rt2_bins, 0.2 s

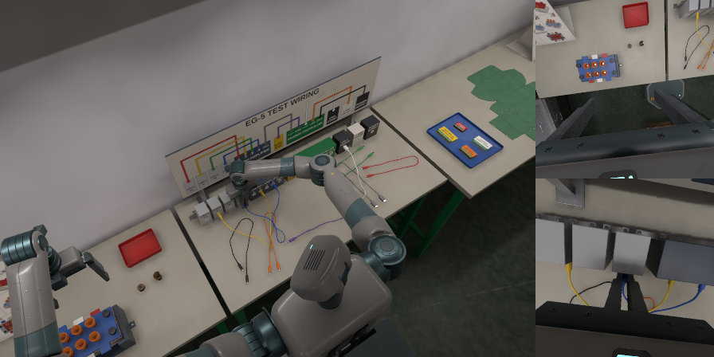R 697 -61 55, 0 0 -100, 0 -100 0, 10. L 428 552 542, 0 0 -100, 0 -100 0, 128. Base. Camera -138 263 1513, 50 -28 -82, -53 -85 -4

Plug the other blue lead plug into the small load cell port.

0 134 128 128 128 128 128 255 128 128 128 128 128 128 0 128 128 128
